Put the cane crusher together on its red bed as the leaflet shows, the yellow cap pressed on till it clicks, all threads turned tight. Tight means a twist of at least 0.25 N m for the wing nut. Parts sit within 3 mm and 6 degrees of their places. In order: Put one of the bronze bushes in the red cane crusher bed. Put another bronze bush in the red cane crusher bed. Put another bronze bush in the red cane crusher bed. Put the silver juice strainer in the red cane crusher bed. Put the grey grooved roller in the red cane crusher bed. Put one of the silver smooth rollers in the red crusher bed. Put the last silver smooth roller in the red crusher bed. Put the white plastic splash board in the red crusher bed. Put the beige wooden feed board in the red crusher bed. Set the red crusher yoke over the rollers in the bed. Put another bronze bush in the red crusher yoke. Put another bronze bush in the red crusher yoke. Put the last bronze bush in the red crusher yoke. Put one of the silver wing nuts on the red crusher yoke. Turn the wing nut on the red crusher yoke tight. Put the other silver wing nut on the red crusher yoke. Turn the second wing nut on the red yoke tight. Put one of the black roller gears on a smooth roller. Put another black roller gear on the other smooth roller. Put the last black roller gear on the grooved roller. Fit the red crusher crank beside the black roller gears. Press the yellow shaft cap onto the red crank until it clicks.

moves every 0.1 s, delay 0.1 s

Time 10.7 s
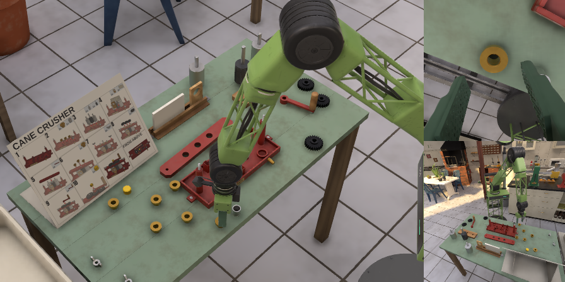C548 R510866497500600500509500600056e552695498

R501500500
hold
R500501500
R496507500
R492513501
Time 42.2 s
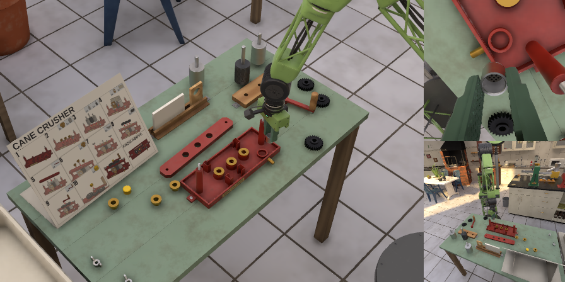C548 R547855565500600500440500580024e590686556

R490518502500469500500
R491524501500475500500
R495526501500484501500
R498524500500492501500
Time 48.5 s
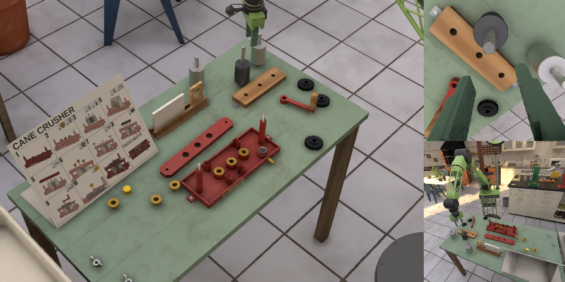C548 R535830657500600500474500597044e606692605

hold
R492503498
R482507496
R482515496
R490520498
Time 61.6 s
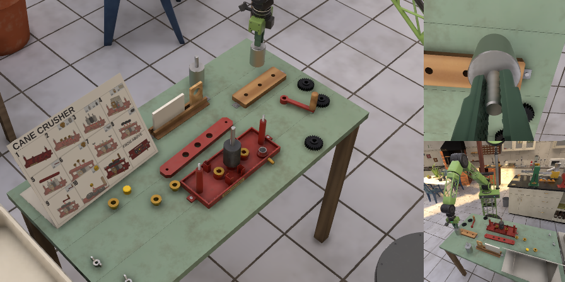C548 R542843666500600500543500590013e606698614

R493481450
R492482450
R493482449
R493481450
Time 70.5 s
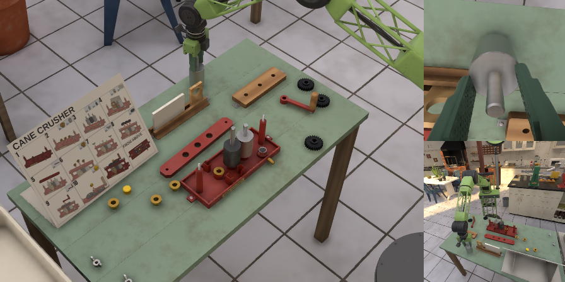C548 R487854651500600500543500590042e574731604

R500500500500500500469
hold
hold
hold
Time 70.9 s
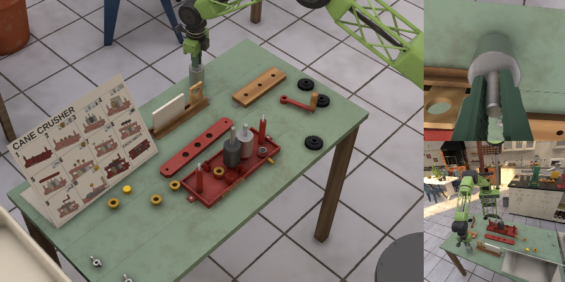C548 R487854651500600500543500590013e574731604

hold
R500489500
R501476499
R501460495
R501449490
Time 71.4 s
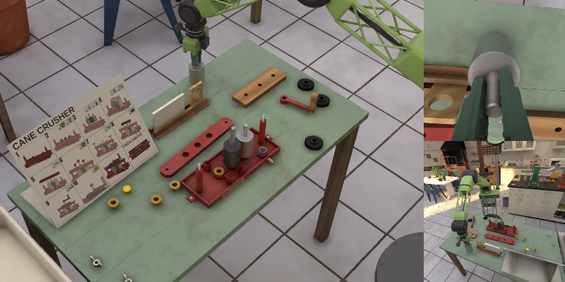C548 R487851651501600500543500590013e575729603

R502450484
R504455478
R505463470
R506468464
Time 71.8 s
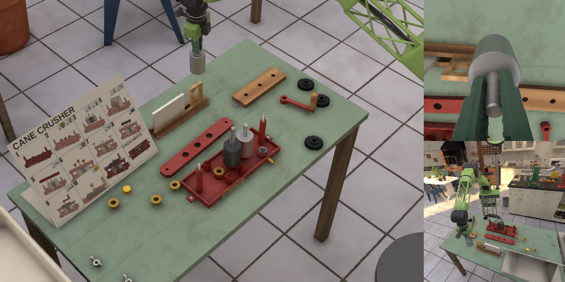C548 R488831644500600500543500590013e580716597

R506474458
R507478454
R508483449
R509486448
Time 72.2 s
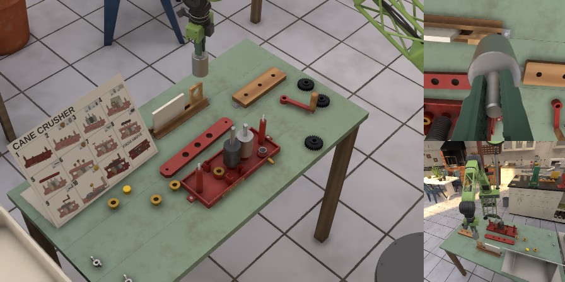C548 R491821626500600500543500590013e584703585

R509487447
R508488447
R509488446
R509487447
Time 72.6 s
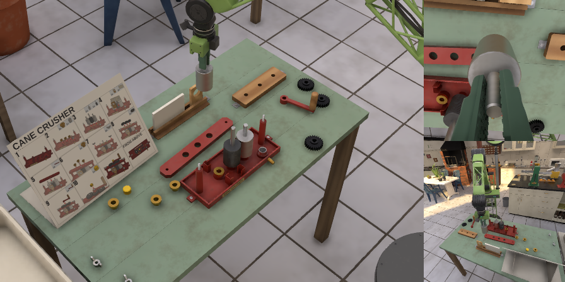C548 R495817603500600500543500590013e588692571

R509487447
R508487447
R508488447
R509488447500499500500
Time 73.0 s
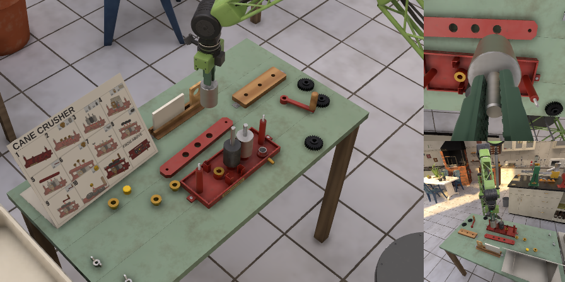C548 R499812580500600500543500590013e592684558

R509488447
R508488449
R507492457
R505497466
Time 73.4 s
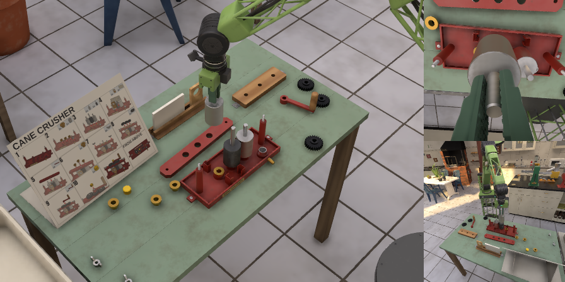C548 R503809557500600500542500591013e596678545

R504510475
R503523480
R502537485
R502545490
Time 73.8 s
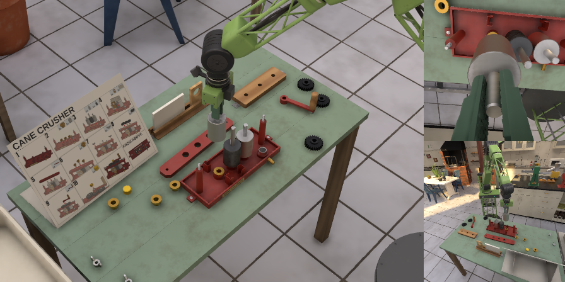C548 R505814545500600500542500591013e595679538

R502549494
R502548496
R501539498
R501527500
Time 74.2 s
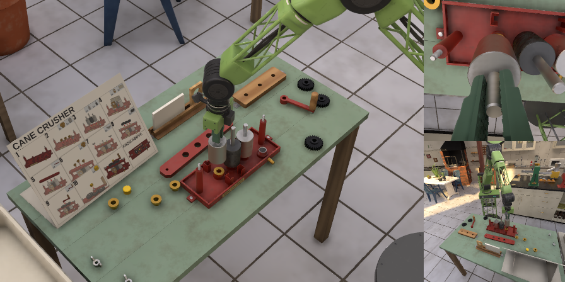C548 R506835542500600500542500591013e585688537

R500511500
R501501500
hold
hold
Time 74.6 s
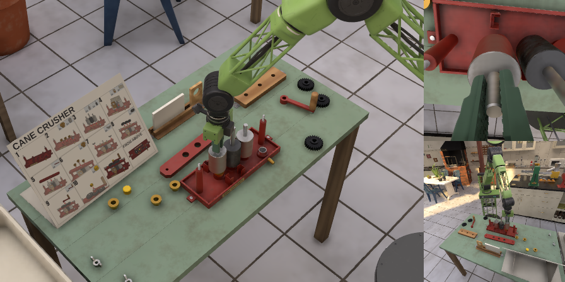C548 R506844541500600500542500591013e581693537

hold
R502498501
R503500503
R504500504
R503501502
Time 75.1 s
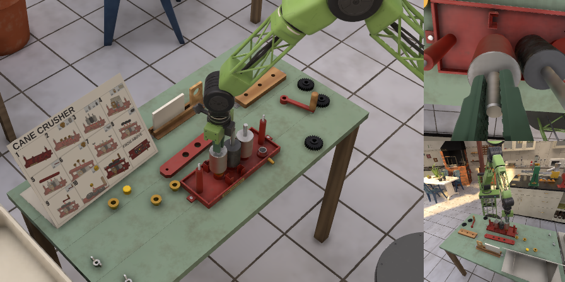C548 R506844542500600500542500591013e581693537

R502502501
R501503500
R500502500
R500502500
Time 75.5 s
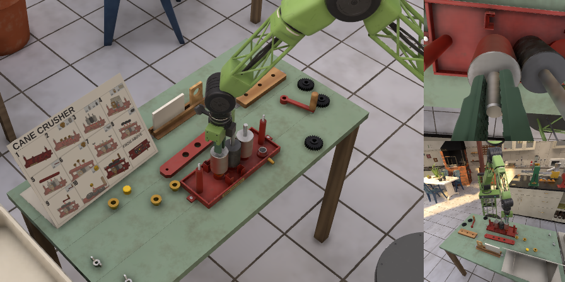C548 R507846543500600500542500591013e580694538

R500503500
R500503500
R500502500
R500502500
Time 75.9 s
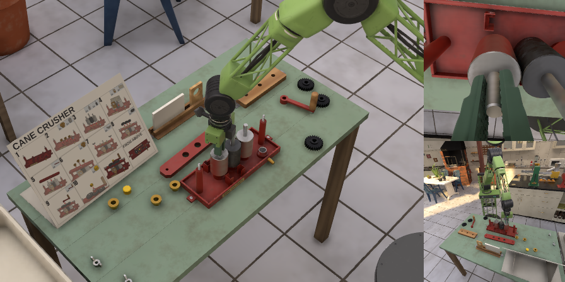C548 R507849543500600500542500591013e579695538

R501501500
hold
hold
R500498500
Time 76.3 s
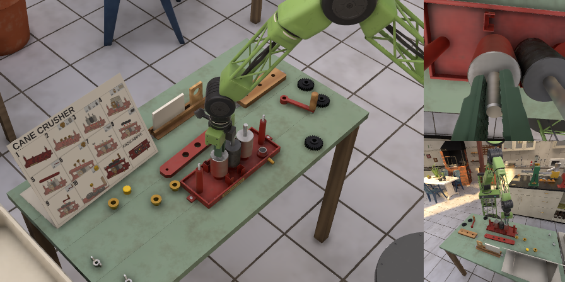C548 R507850543500600500542500591013e578696538

hold
hold
R500500500500500500516
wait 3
R500498500
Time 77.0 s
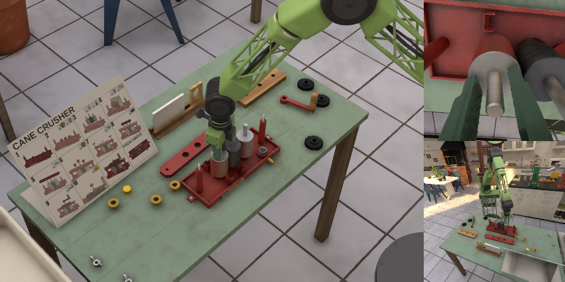C548 R507850543500600500542500591029e578696538

R500490500
R500481500
R500475500
R500474501500499500514
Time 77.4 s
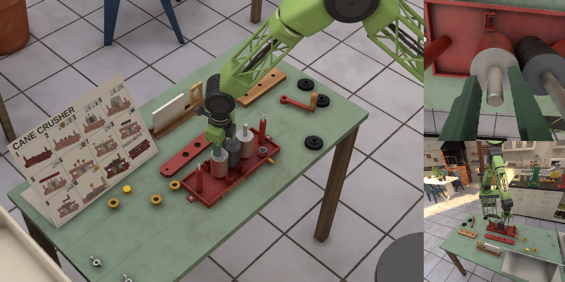C548 R507846543500600500542500591029e580693538

R498476505500497500500
R494479513500494500500
R486486526500487501500
R481493538500481501500
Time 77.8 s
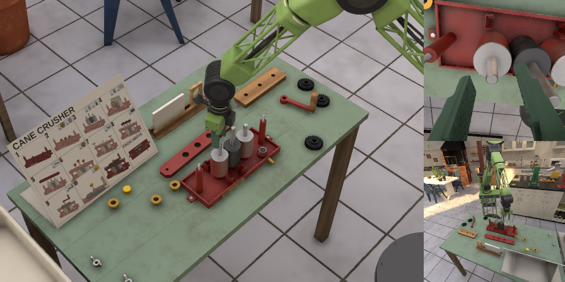C548 R506835545500600500537500593043e585688539

R478501545500478502500
R477505547500476502500
R476509548500475502500
R475512548500475502500
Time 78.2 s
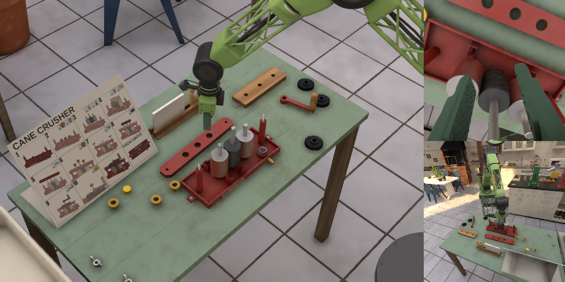C548 R497834563498600500506501600043e582693550

R476512548500475502500
R477511547500476502500
R477512547500476502500
R476512547500475503500
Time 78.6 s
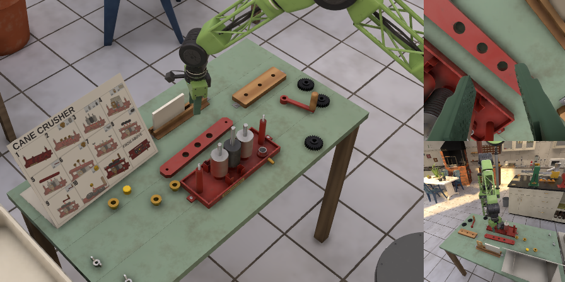C548 R486839584496600498469501595043e576704564

R477512547500476503500
R478512544499478502500
R483511535499482501500
R488509524500487501500
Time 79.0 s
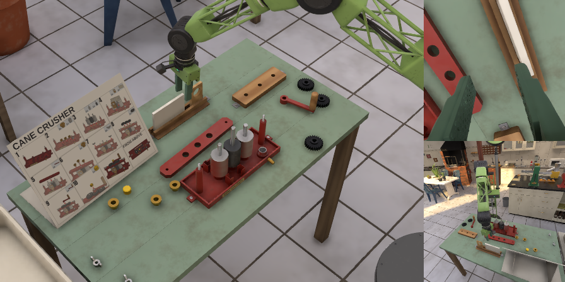C548 R476844604494600495437501578043e570717577

R494504511
R498501503500498501500
hold
hold
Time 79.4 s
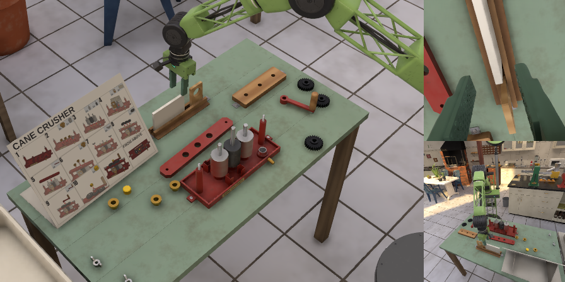C548 R472847611494600493428500570043e568723581

R494507494
R489515489501501500500
R491522491
R496521496
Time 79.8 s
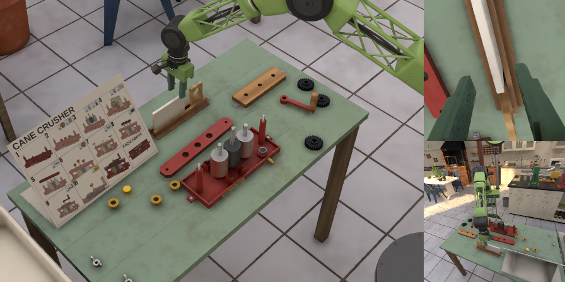C548 R470850608494600494429500570043e566726580

R499519500
R500516500
R500508500
hold
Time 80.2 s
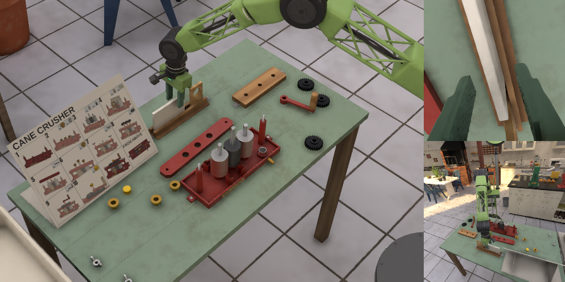C548 R469859607494600494429500570043e563731580

hold
R501500500500500500460
R501500500500500500460
R500500500500500500460
